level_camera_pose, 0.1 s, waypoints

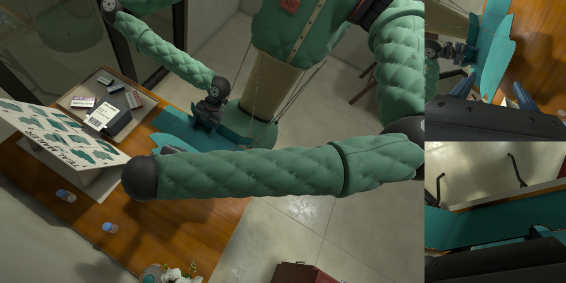R 53 797 457, -22 91 -35, 85 0 -53, 80. L -31 581 213, 22 87 45, -36 50 -79, 80. Base. Camera 1565, 11 89 45, 99 -12 0
R513699364478591465585500447080 L492645303522587545464550421080 B500500500

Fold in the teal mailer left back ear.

R513702364478591465585500447080 L508643294505595531487532406080 B500500499
